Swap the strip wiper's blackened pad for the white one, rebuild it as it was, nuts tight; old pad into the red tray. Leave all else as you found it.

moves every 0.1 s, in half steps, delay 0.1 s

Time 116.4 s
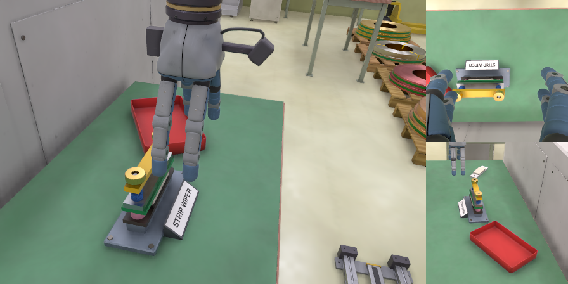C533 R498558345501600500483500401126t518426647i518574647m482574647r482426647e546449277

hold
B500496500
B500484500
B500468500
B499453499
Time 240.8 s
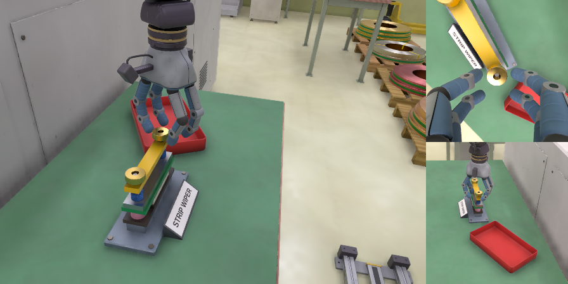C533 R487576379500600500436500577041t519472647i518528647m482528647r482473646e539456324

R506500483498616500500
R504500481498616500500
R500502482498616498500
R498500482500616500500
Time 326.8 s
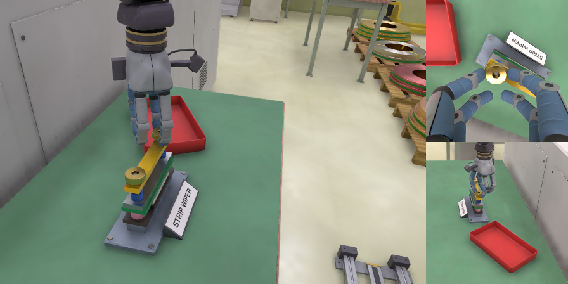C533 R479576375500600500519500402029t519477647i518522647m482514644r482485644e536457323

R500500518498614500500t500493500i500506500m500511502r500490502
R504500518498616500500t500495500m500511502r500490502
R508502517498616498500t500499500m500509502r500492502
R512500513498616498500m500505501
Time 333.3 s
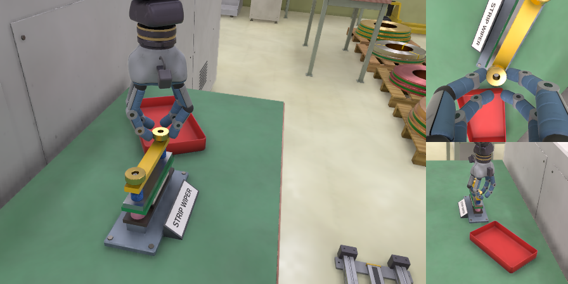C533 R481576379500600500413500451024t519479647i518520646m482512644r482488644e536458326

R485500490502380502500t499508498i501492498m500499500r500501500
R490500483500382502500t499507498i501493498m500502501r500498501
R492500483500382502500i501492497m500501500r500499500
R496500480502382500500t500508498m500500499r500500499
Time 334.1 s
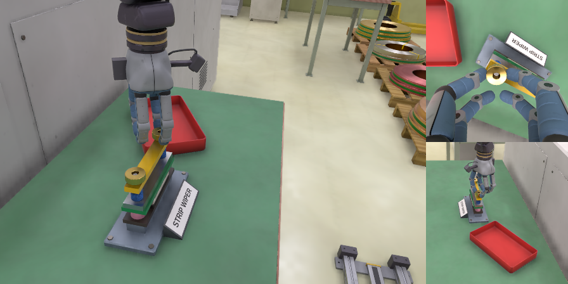C533 R479576374500600500548500412025t519480647i518520646m482511643r482490643e536457323

R502500496500474500500t499506498i501494499m500503502r500496502
Ri501495499m500504502
Ri501495499m500503501
Ri501494498m500501500
R500500500500502500500t500503499i500497499
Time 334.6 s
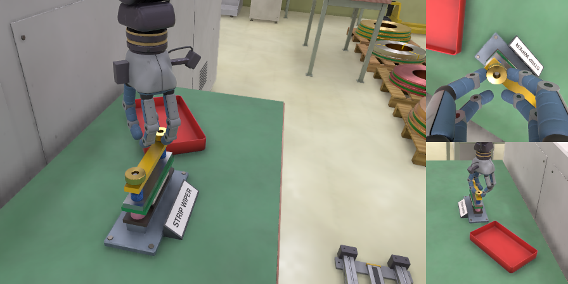C533 R480576373500600500558500418025t519480647i518521647m482514645r482486645e536457322

R500500500500508500500t501500500i500499500m500499500r500501500
R498500502500520500500t500499500i500501500r500500499
R498500504500536500500m500501500r500499500
R497500508500560500500t500499500i500502500
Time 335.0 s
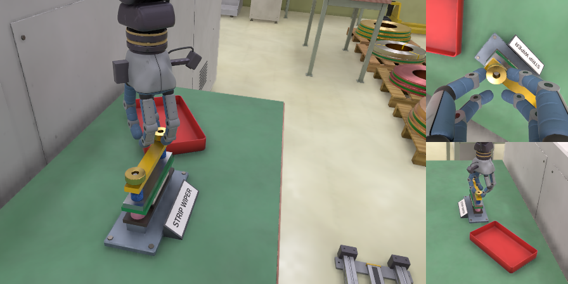C533 R479576374500600500550500413028t519478647i518522647m482514645r482487645e536457323

R497500512500586500500t500499500m500502500r500498501
R498500516498604500500t500496499i500505500m500506500r500494500
R502500516498612500500t500493499i500507500m500511501r500489501
R504500516500614500500t500495499i500505500m500511501r500489501
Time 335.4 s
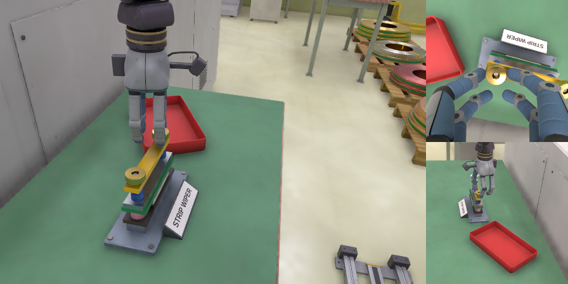C533 R479576376500600500491500400033t519475647i518525647m482517645r482483645e535458324

R508500515500614498500m500508501r500491501
R510500515498614500500
R514502513498614500500m500502501
R515500508500614500500t499501500
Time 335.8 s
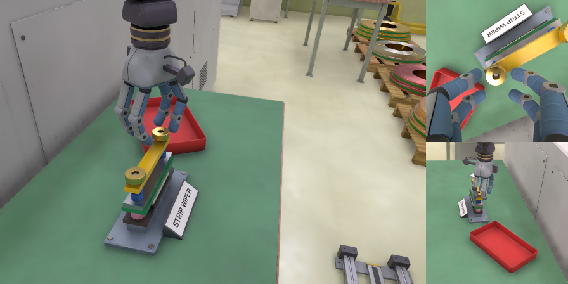C533 R481576379500600500422500437041t519471646i518528647m482527646r482473646e536458326

R517500506500614498500m500501500
R516500502500614500500
R516502498498614500500
R517500494498614500500
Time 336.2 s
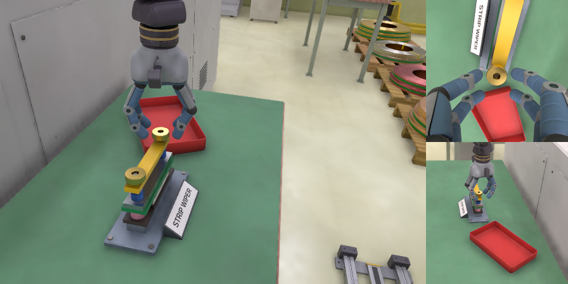C533 R484576380500600500401500512040t518472646i518528647m482528646r482472646e538457325

R515500494498614500500
R513500490500614500500
R511500487500614500500
R509500487500590500500
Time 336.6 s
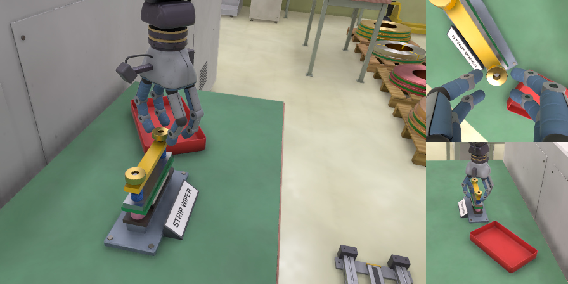C533 R487576379500600500440500580040t518472646i518528647m482528646r482472646e540456324

R503500494498548500500
hold
R500500500500502500500
hold
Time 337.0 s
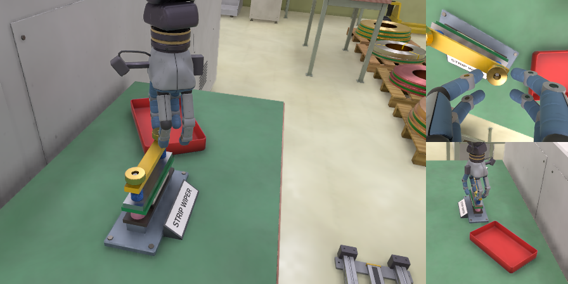C533 R487576377499600500467500594040t518472646i518528647m482528646r482472646e540456324

hold
hold
Rt500503500i500496499m500497500r500503500
Rt500506500i500495499m500493500r500506500
Rt500504500i500495500m500495500r500509500
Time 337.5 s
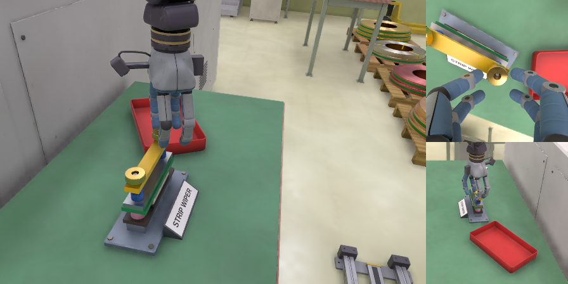C533 R488576377500600500467500595035t518475646i518526646m482526646r482475646e540456323

Rt500504500i500496500m500495500r500504500
Rt500504500i500496500m500495500r500504500
Rt500504500i500496500r500503500
Rt501500500i500499500m500499500r500501500
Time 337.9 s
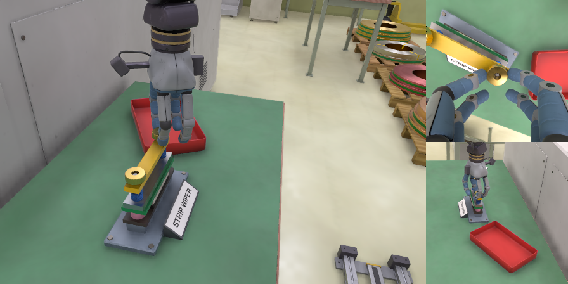C533 R488576377500600500467500595028t518479646i518523646m482520646r482480646e540456323

Rt500504498i500493498m500495498r500506498
Rt500508497i500486496m500489496r500511496
Rt500511496i500483494m500486494r500514494
R500500500500494500500m500489496r500510496
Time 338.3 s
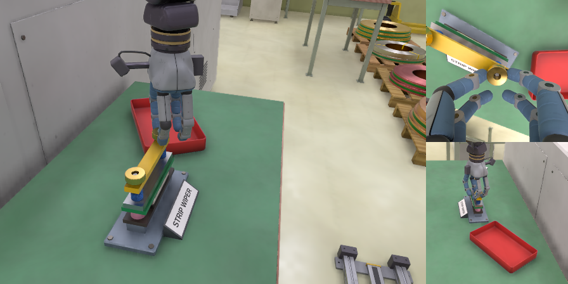C533 R487576377499600500467500595025t518480646i518521646m482510643r482490643e540456323

R500500502500486500500t500512496i500483494m500493498r500507498
R498498504500468500500
R497498506500450500500t500509497i500485495m500499500r500501500
R493498509500426500500t500508498i500487496m500501501r500499501
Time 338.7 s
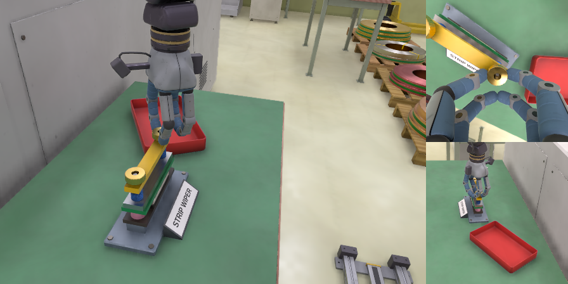C533 R487576378500600500449500586024t519481646i518521646m482507642r482494642e540456324

R489500511502402500500t500509498i500486496m500499500r500501500
R485500510502388500500t499511497i500484495m500497499r500503499
R485500508502382500500
R485500508502382500500t499508497i501488496m500500499r500501500
